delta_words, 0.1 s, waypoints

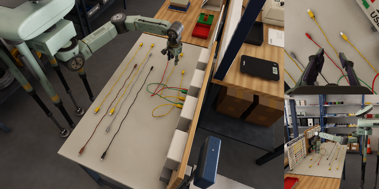R 200 752 858, 12 98 18, 49 10 -87, 46. Base. Camera 1664, 0 79 61, 100 0 0

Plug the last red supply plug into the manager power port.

R left 2 away 57 ccw 12 B500500500
